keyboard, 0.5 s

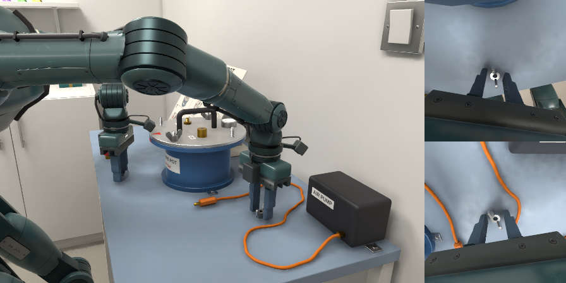R 106 385 679, -1 100 0, 56 1 -83, 32. L -242 384 865, 0 100 0, -15 0 -99, 32. Base. Camera 402, 0 32 95, 100 0 0

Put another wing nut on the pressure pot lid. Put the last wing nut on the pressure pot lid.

R> f1 x21 L> f1 x20
